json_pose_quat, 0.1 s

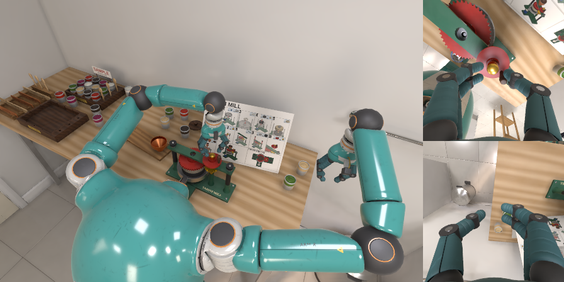R 399 -450 312, 0 0 -100, -15 99 0, 27, tips 0 -23 146, 12 21 146, -12 22 147. L 382 -31 240, 1 0 -100, 64 -76 1, 35, tips 0 26 145, 12 -25 147, -12 -26 146. Base. Camera -187 -289 926, 64 30 -71, 45 -89 3
{"right": {"position": [0.399, -0.450, 0.312], "rotation": [0.001, -0.075, 0.997, -0.002], "gripper": 0.027, "thumb": [0.000, -0.023, 0.146], "index": [0.012, 0.021, 0.146], "middle": [-0.012, 0.022, 0.147]}, "left": {"position": [0.382, -0.031, 0.240], "rotation": [0.003, 0.939, 0.343, 0.003], "gripper": 0.035, "thumb": [0.000, 0.026, 0.145], "index": [0.012, -0.025, 0.147], "middle": [-0.012, -0.026, 0.146]}, "base": [0.000, 0.000, 0.000]}

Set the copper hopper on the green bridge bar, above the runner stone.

{"left": {"position": [0.382, -0.030, 0.243], "rotation": [0.002, 0.939, 0.343, 0.003]}}
